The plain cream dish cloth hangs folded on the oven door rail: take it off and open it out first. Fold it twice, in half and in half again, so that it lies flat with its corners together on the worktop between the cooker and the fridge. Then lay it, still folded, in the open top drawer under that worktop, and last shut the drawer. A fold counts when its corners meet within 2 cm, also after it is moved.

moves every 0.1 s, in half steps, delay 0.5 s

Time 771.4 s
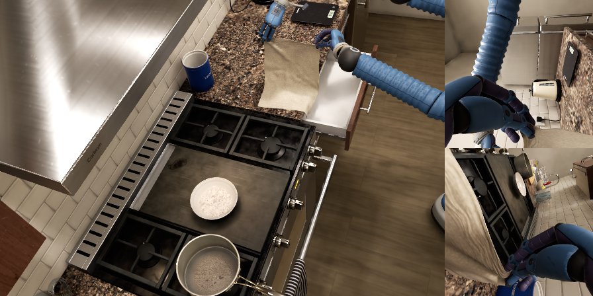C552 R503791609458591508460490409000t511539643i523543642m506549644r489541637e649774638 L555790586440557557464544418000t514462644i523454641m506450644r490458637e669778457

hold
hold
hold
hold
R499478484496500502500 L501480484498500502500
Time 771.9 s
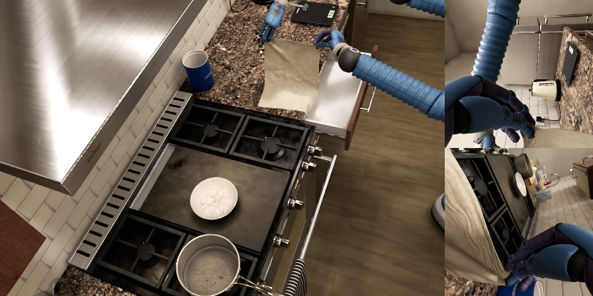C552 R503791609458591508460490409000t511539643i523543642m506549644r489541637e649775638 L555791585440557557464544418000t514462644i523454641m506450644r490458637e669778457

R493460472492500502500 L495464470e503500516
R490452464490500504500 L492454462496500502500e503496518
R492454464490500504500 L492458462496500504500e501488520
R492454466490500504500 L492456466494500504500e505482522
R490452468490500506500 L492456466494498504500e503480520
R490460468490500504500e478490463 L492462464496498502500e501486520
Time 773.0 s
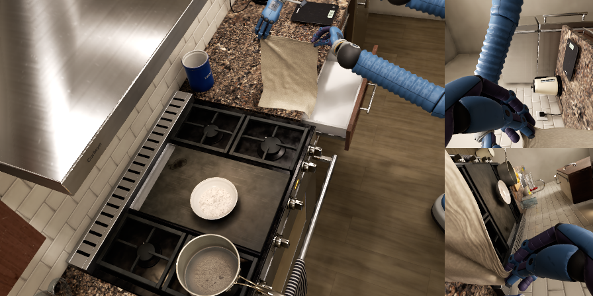C552 R499779600455589500460480410000t511539643i523543642m506549644r489541637e645772631 L551780576438557554462539416000t514462644i523454641m506450644r490458637e670772454

R490458460 L490464460498498504500
R490458462498502504500 L492464460498500504500
R492456460498502506500 L492462460498500504500
R492458462 L492464460498498504500
R492460460498500504500 L494464464498498504500
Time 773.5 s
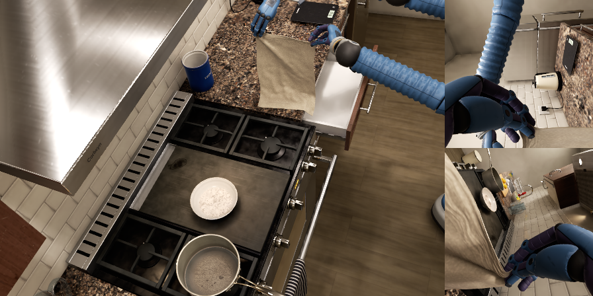C552 R495767589451587492462470413000t511539643i523543642m506549644r489541637e642767625 L547769566436558551462534414000t514462644i523454641m506450644r490458637e671765452

R492460464496500504500 L494464462498498504500
R494460468496502506500 L494464466500498504500
R497460472496502506500 L496464470500498506500
R499460474496500504500 L501464474502500506500
R499464478496500504500 L501466474502498504500
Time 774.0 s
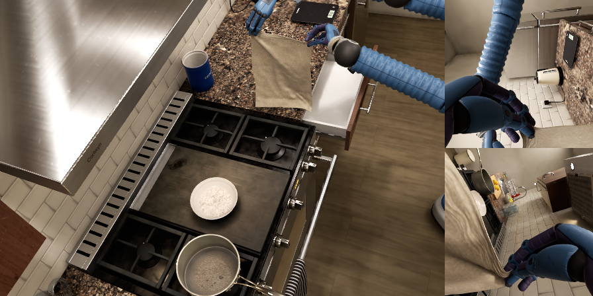C552 R491757579448585491462467413000t511539643i523543642m506549644r489541637e638762615 L543760555434556550462531413000t513462644i523454641m506450644r490458637e671761451

R501476484 L503478482
hold
hold
hold
hold
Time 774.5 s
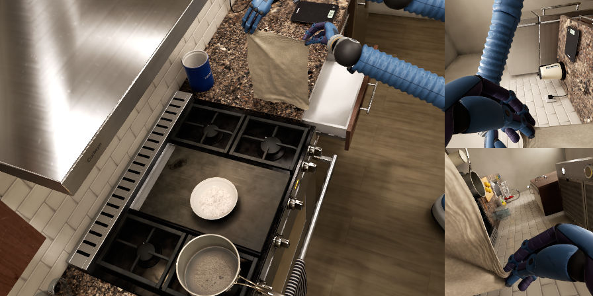C552 R488748572445583488463463415000t511539643i523543642m506549644r489541637e636757607 L540752548431554549461529413000t513462644i523454641m506450644r490458637e672758450

R508494496
L508494494
L510492494
hold
hold
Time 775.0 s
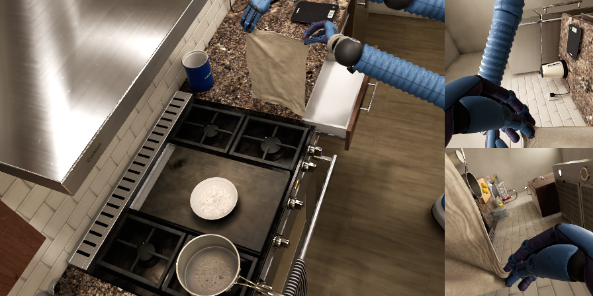C552 R487745569444582487463462415000t511539643i523543642m506549644r489541637e635756605 L539749545430553549462530413000t513462644i523454641m506450644r490458637e672757450

hold
hold
hold
hold
hold
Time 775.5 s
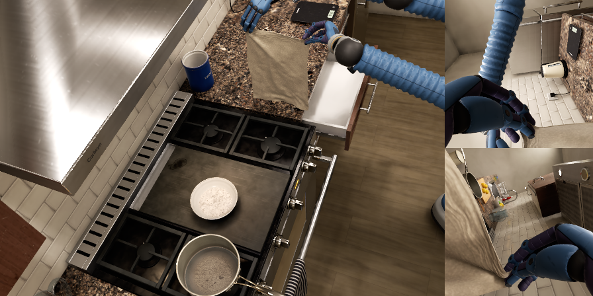C552 R487745569444582487463462415000t511539643i523543642m506549644r489541637e636756605 L539748545430553549462530413000t513462644i523454641m506450644r490458637e672756449

hold
hold
hold
hold
hold
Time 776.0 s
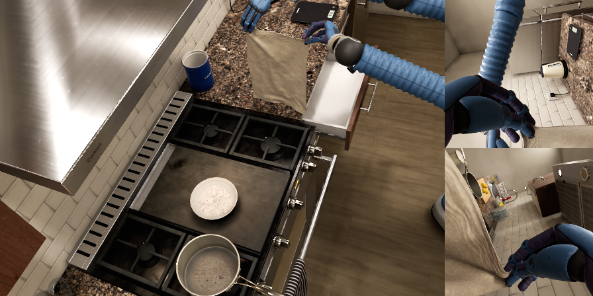C552 R487745569444582487463462415000t511539643i523543642m506549644r489541637e636756605 L539749545430553549462530413000t513462644i523454641m506450644r490458637e672757449

hold
hold
hold
hold
hold
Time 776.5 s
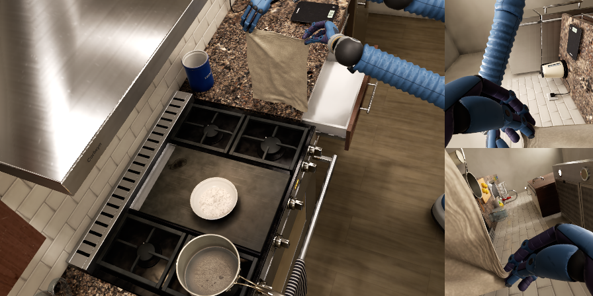C552 R487745569444582487463462415000t511539643i523543642m506549644r489541637e636756605 L539749545430553549462530413000t513462644i523454641m506450644r490458637e672757449

hold
hold
hold
hold
hold
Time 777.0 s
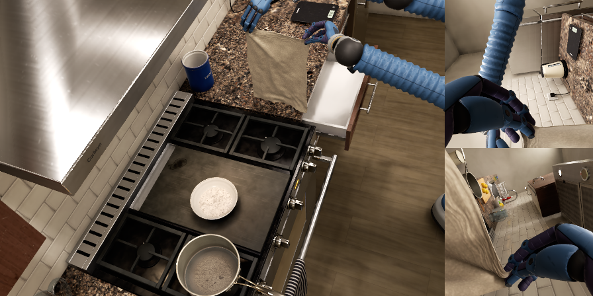C552 R487745569444582487463462415000t511539643i523543642m506549644r489541637e636756605 L539749545430553549462530413000t513462644i523454641m506450644r490458637e672757449

hold
R506516506498500500500e496510494 L508514504500502500500e498506530
R507534512498500498500 L511532511500502498500e496516530
R509538524500500496500 L511534519498500496500
R511530525504498496500 L515528527498500496500
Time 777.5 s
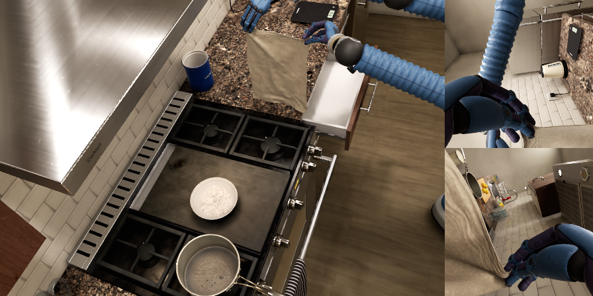C552 R487745569444582487463462415000t511539643i523543642m506549644r489541637e636756605 L539749545430553549462530413000t513462644i523454641m506450644r490458637e672757449

R516526535506498496500 L520524533498502496500
R520520535506498494500 L522522535
R520520537 L524522537500500498500
R520522535504500498500 L522522533502500496500
R520524535504500498500 L520524533504502496500
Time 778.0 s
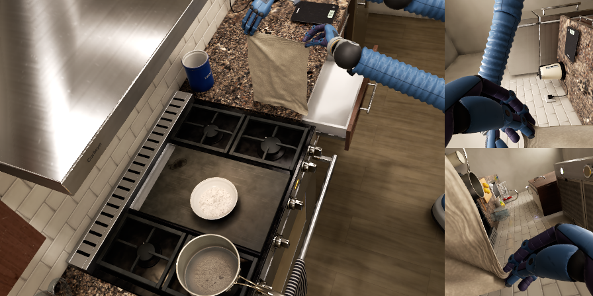C552 R488750571445582487463461416000t511539643i523543642m506549644r489541637e637759610 L540753547431554549461530413000t513462644i523454641m506450644r490458637e672758450

R518526535 L522524535
R518526535502498498500 L522526535502500498500
R518524535502498496500 L520524535502500496500
R520524533504500496500 L522524535504502496500e500522538
R520526533506500498500 L522526531e498520534
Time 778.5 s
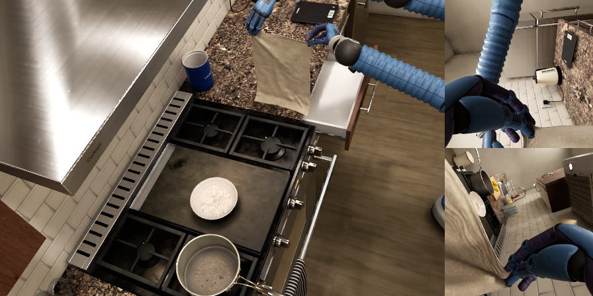C552 R491758581449585489462466414000t511539643i523543642m506549644r489541637e639763617 L543761557434557549462530413000t513462644i523454641m506450644r490458637e671761451

R517524529506500498500e500510508 L519528527504500498500
R515530525508500496500 L517532525504500496500
R513520521510500496500 L515522523504500498500
R515530523510500496500 L519530523504500498500
R515530525510500496500 L517532523506500498500
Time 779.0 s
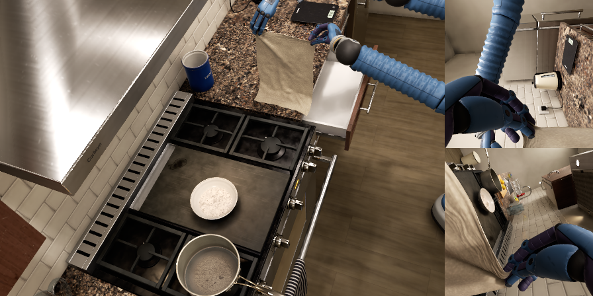C552 R495767592451587492462470413000t511539643i523543642m506549644r489541637e642767626 L548770568437558551462534414000t513462644i523454641m506450644r490458637e670766453

R515528525510500496500 L517530525
R515526523510500498500 L517528525504502498500
R515526523508500498500 L517528525504502496500
R515528523508500496500 L517528525506500498500
R513526521510500496500 L517526523504500498500
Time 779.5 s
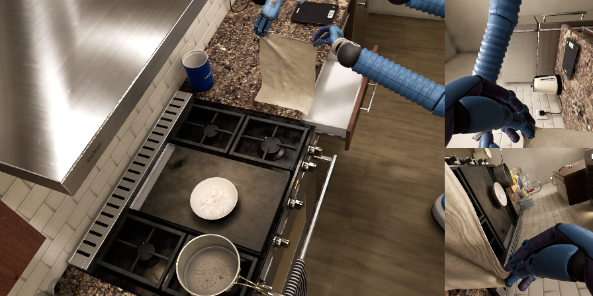C552 R499776600454589498461478411000t511539643i523543642m506549644r489541637e646770631 L551779576438558553463538415000t513462644i523454641m506450644r490458637e670771454

R509514514 L513514511e503516528
Re491498488 L510500503502500500500e499506528
L506494496
hold
hold
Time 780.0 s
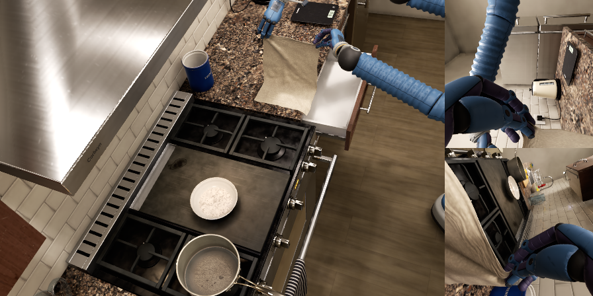C552 R502785608458590506460487409000t511539643i523543642m506549644r489541637e648773636 L555788584440557556463543417000t513462644i523454641m506450644r490458637e669779456

hold
hold
L506494498
L506494498
hold
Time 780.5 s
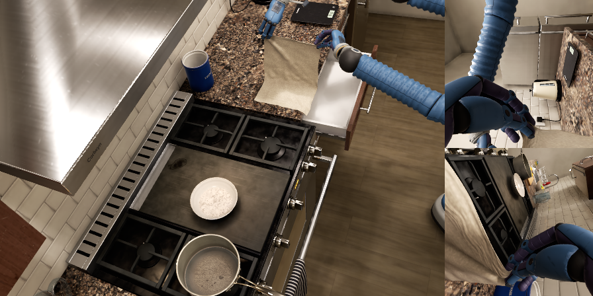C552 R503787610459591508460490409000t511539643i523543642m506549644r489541637e649772637 L556791585440556557464544418000t513462644i523454641m506450644r490458637e669780456

hold
hold
hold
hold
hold
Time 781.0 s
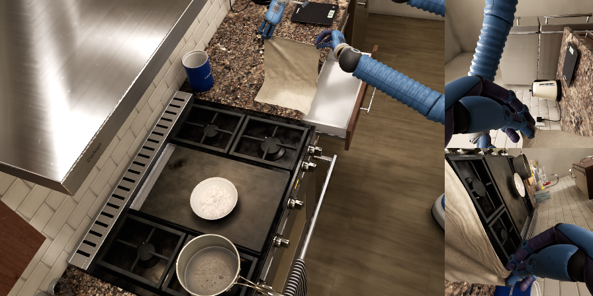C552 R503788610459591508460490409000t511539643i523543642m506549644r489541637e649773637 L556791586440557557464544418000t513462644i523454641m506450644r490458637e669781456

hold
hold
R504514502506500498500 L506512500502500498500
R504532504512500495500 L506528502504500498500
R502540502514500495500 L504536500506500498500
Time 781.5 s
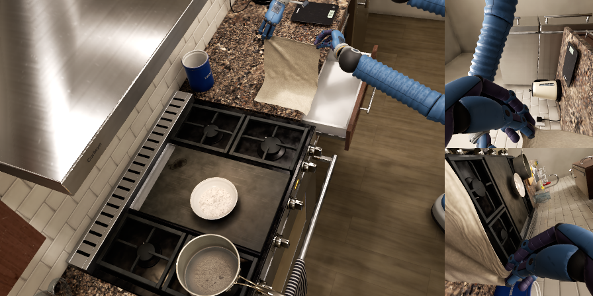C552 R503788610459591508460490409000t511539643i523543642m506549644r489541637e649773637 L555791586440557557464544418000t513462644i523454641m506450644r490458637e669781456

R500536496514500495500 L502532492508500498500
R495532486512500495500 L497530482506500498500
R493528476512500495500 L493526474504500498500e501532518
R489528471512500495500 L490524468504500500500e501528514
R486528467512500495500 L490524466504500500500e501532514
R486528469512500495500 L488524465504500498500e501528516
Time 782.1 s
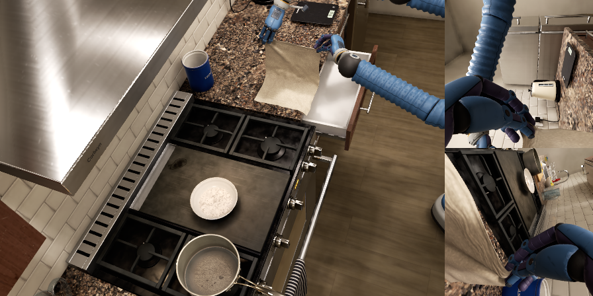C552 R503795611461591515460498409000t511539643i523543642m506550644r489541637e649774637 L555797586441556559464547419000t513462644i523454641m506450644r490458637e669786456

R488528469512500495500 L488524467504500498500
R489528471510500497500 L488526467
R488526469508498498500 L488526467
R489526471506500500500e472508455 L490524464
R488528467506500500500e478506455 L490526466500500498500
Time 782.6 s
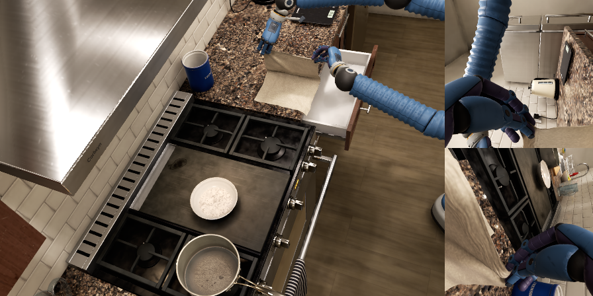C552 R499804604466591525460510409000t510539643i523543642m506550644r489541637e644775630 L552806580442554561465551421000t513462644i523454641m506450644r490458637e668794453

R490528468506500500500e476514455 L490526466
R490526468506498500500 L490522468500502500500
R491530470506498500500 L490526468
R489530471508500500500 L490528468500500498500
R488528469 L492526468498500498500
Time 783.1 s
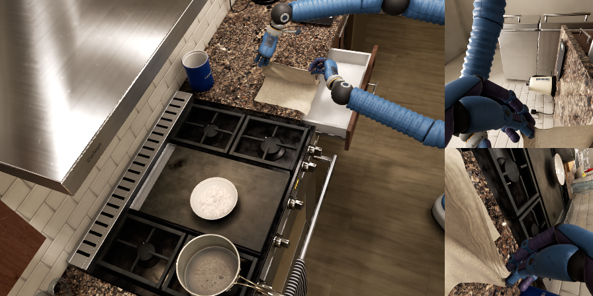C552 R496812598468590531460517410000t510539643i523543642m506550645r489541637e639776622 L548813572442554562465552422000t513462644i523454641m506449644r490458637e669800451

R491526470506500500500 L492524468
R493528472 L495524470498500500500
R493528474504500500500 L495526472496500500500
R493528476504500500500 L495526472494502500500
R493528474504498500500 L497526474
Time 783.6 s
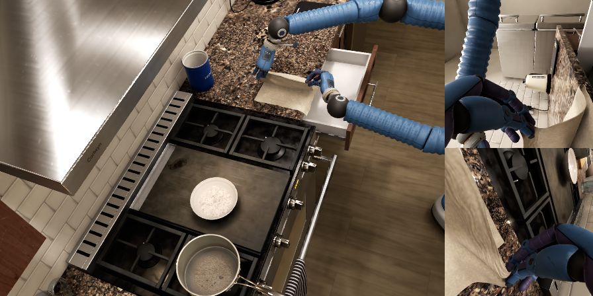C552 R492822590469588536461523411000t510539643i523543642m506550645r489541637e635778614 L544822564444555562466553422000t513462644i523454641m506449644r490458637e669805451

R493530474504500500500 L497526472496500500500e502494540
R493526474504500500500 L497524472496500500500e502482540
R497512484 L501508480e502482538
L505498490
hold
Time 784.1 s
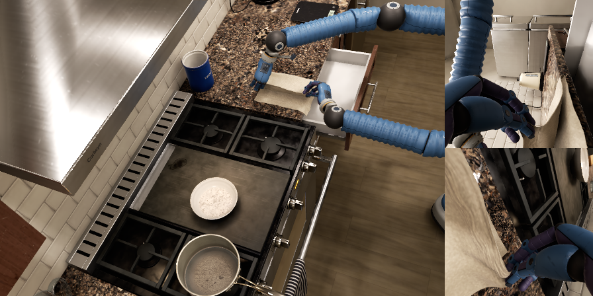C552 R488831582470587540461527412000t510539643i523543642m506550645r489541637e631781606 L540831556445557561465550421000t513462644i523454641m506449644r490458637e670807453

hold
hold
R506500496 L508500492
R506504492 L509504486
R505504490 L509506484
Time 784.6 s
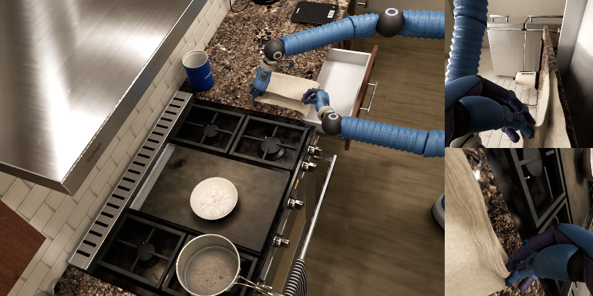C552 R487837578470586542461529413000t510539643i523543642m506550645r489541637e629784600 L538836552445558560465549420000t513462644i523454641m506449644r490458637e669805455

R505504488 L509506484e503516522
R506504492 L509506486e505518522
R506504492 L509508486e503516522
hold
hold
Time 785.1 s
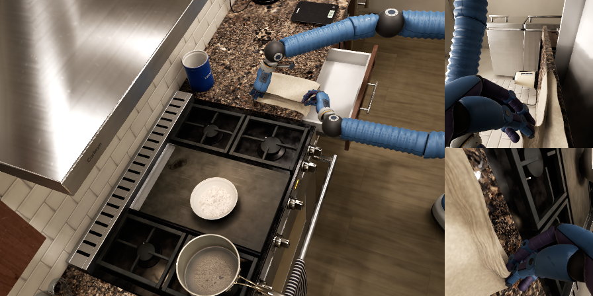C552 R487838577470586542461529412000t510539643i523543642m506550645r489541637e629785600 L538837551445558560465549420000t513462644i523454641m506449644r490458637e670806454

hold
hold
hold
Rt506515498i498494496m500492495r500503500 Lt503484498i498507497m500507496r500497500
Rt505501500i500503499m500499496r500509500 Lt502498500i499499499m500501497r500491500
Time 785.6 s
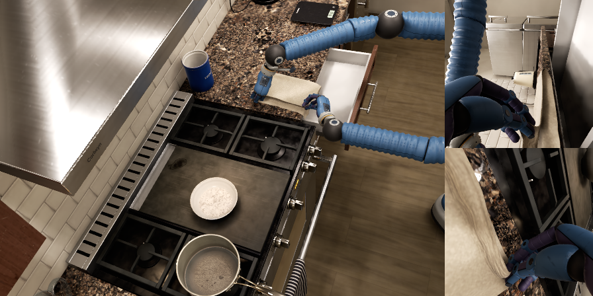C552 R487840575470586542461529412000t510539643i523543642m506550645r489541637e629786599 L538840548445558560465549420000t513462644i523454641m506449644r490458637e670810451

Rt504491501i500510500m500503497 Lt501508500i500493500m500497498r500488500
Rt504488501i500510501m500502497r500510500 Lt502509500i500493500m500497498
Rt504489501i500507501m500502499 Lt502509500i500494501
Rt501496500i500503500 Lt500504500i500498501
Ri501500500 Lt499502500
Rt499499500i500502500m500503500r500503500 Lt499502500i500499500m500498500r500498500
Rt499496500i500504500m500505500r500505500 Lt500505500i500496500m500495500r500495500
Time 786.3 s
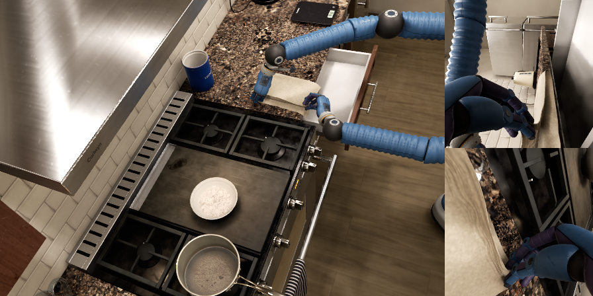C552 R487840575470586542461529412002t513535644i523551642m506552642r489550637e629786599 L539840548445558560465549420003t514466644i523449641m506448642r490448637e670810451

hold
Rt500497500
R506492498 L508494496
R502484494 L511490489
R499476488 L517484483
R497472484 L521482479
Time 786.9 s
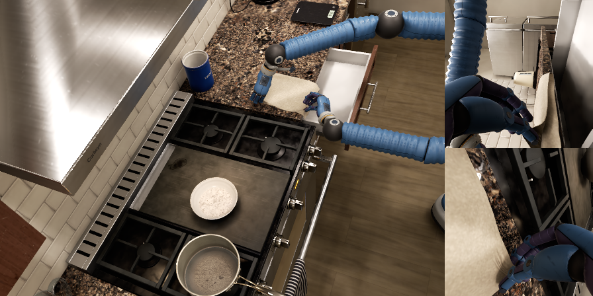C552 R487840575470586542461529412015t515527644i523557642m506557642r489558637e629786599 L539840548445558560465549420014t515472644i523444642m506443642r490443637e670810451

R497472484 L523482481
R499470488500500500500 L525482483
R504466494498500500500t500498500i500502500m500502500r500501500e492490462 L527478483t500503500i500499500m500499500r500499500
R512454499492500502500r500502500 L533472488i500498500m500498500r500498500
R522438503486500507500t500498500 L542466492i500499500m500499500r500499500
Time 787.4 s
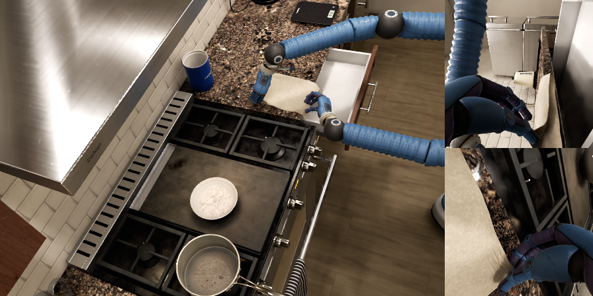C552 R486838574470586542461529412019t515525644i523559642m506559642r489560637e629785598 L540839546445558560465549420019t515475644i523441642m506441642r490441637e670811446

R528434509484500507500t500497500i500502500m500502500r500502500 L548464494t500503500i500497500m500498500r500497500
R528434509484500507500 L548462492t500502500i500498500r500498500
R526434505484500507500t500496500i500503500m500503500r500503500 L546462492t500504500i500496500m500497500r500496500e504484462
R524438505486500507500e512490531 L542466492
R518460503490500504500 L528478497
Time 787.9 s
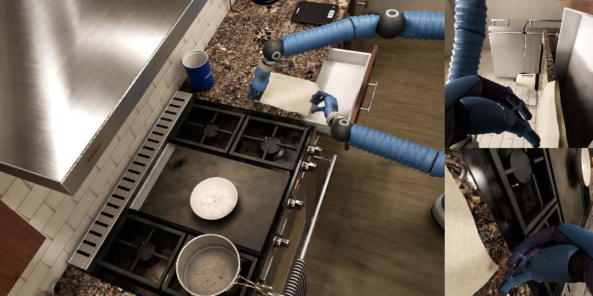C552 R485830572470587539461527412022t515523644i523560642m506561642r489561637e628781596 L546834542444558560465549420022t515476644i523440642m506440642r490440638e671811431

L512488497
hold
hold
hold
hold
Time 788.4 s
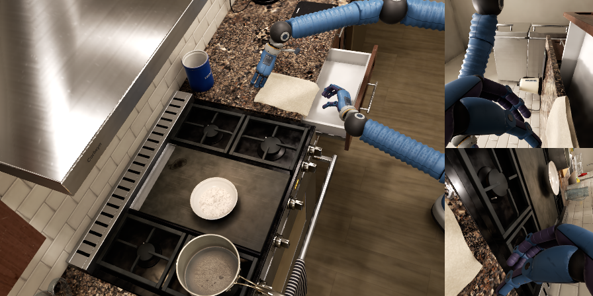C552 R491814573464589527460512409030t515519644i523564642m506564642r489565637e634777613 L558826540444558559465548420029t515481644i523436642m506436642r490435638e673807415

R506490498 L504494500
R506490498 L500494500
hold
hold
hold
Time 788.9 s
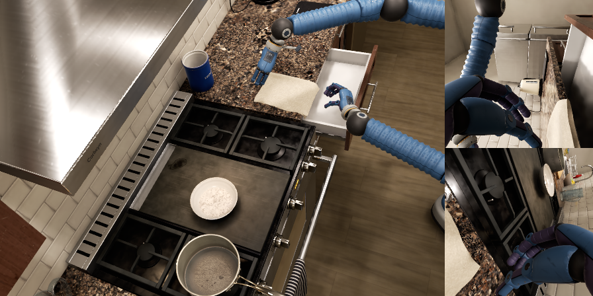C552 R492813573464590526460510409031t515518644i523564642m506564642r489565637e635776614 L558825540445558560465549420031t515481644i523436642m506436642r490435638e673806414

hold
R539488514488510505500t500497500i500503500m500503500r500503500 L508494502502492500500t500503500i500498500m500497500r500498500
R574480530474522509500t500499500i500501500m500501500r500501500 L510492503504484498500t500501500i500499500m500499500r500499500
R592476545467528514500t500496500i500504500m500504500r500504500e581520638 L514490507506482498500t500504500i500496500m500496500r500496500
R596476535465528514500t500499500i500501500m500501500r500501500e589518626 L512490503508480498500t500501500i500499500m500499500r500499500
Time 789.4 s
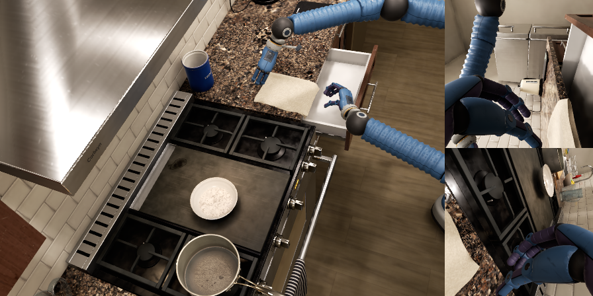C552 R492812573463590526460510409031t515518644i523564642m506564642r489565637e635776614 L558825540445558560465549420031t515481644i523436642m506436642r490435638e673806414

R598480535463530512500t500496500i500504500m500504500r500504500e590522614 L510494501508480496500t500504500i500496500m500496501r500496500e504514496
R596482535463530512500t500499500i500501500m500501500r500501500e593526603 L508496502508480496500t500501500i500499500m500499500r500499500e502516500
R594480537465528512500t500496500i500504500m500504500r500504500e597524593 L508494504508480498500t500504500i500496500m500496500r500496500e500504500
R596484537465528512500t500499500i500501500m500501500r500501500e596524583 L510494505506478498500t500501500i500499500m500499500r500499500e498490500
R596488533465530512500t500495499i500504500m500504500r500504500 L510490505506480496500t500504500i500496500m500496500r500497500e496472502
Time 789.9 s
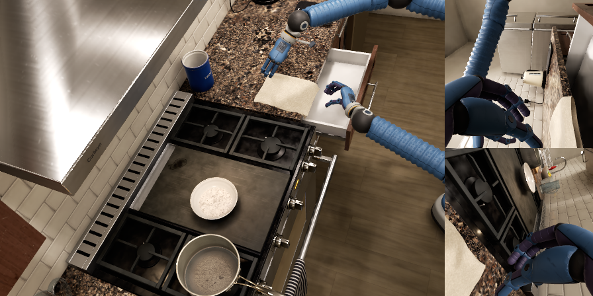C552 R504810578461590517448493415035t515516644i523566642m506567642r489567637e647778636 L559824541440557556473551418035t515483644i523434642m506434642r489433638e674806411

R593498527465530512500t500498500i500501500m500501500r500501500 L510490505508480496500t500507499i500494500m500494500r500494500
R579508516467526512500t500495499i500504500m500504500r500504500 L506494502506486498500t500506499
R564514505469524512500t500499500i500501500m500501500r500501500 L504494500502494500500
R554522497468524510500t501496500i500504500m500504500r500504500
R552528493468526510500t500499500i500501500m500501500r500501500 L504494500
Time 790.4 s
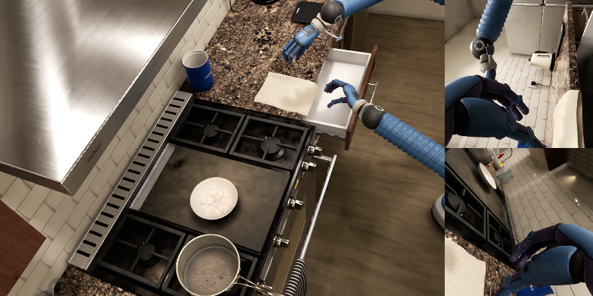C552 R531805588451587498429458443044t514512644i523571642m506571642r489572637e674784665 L561824542431556546493558419043t515488644i523429642m506429642r489428638e675804406

R552532493471526511500t500496499i500504500m500504500r500504500
R552534491471524511500t500499500i500501500m500501500r500501500
R552534489471524511500t500496499i500505500m500504500r501505500
R549536488471524511500t500499500i500501500m500501500r501501500
R549536487470524509500t500496499i500504500m500504500r500504500
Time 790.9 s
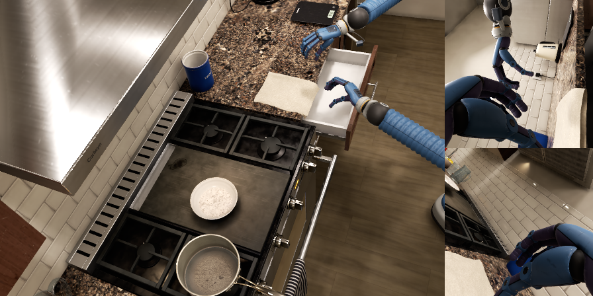C552 R548808591441579487425439474052t515508644i523575642m506575642r489575637e695788678 L561823543429556542500561420055t515493644i523423642m506424642r489422638e675796405

R550534489470524509500t500495499i500504500m500504500r500504500
R534520492480516507500
R514506495
R504498498500502500500
hold
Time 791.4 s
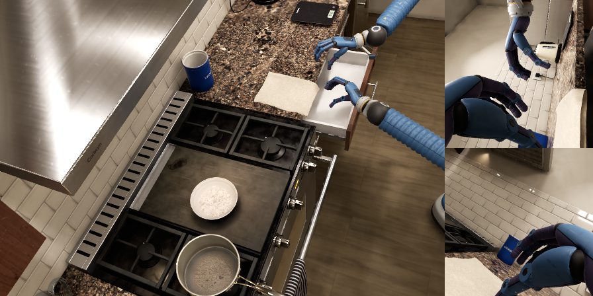C552 R562819588428567481431429513060t515504643i523579642m506579642r490580637e704790682 L562823543429556542500560420055t515493644i523423642m506423642r489422638e675795405

R502496500500500500500
hold
hold
hold
hold
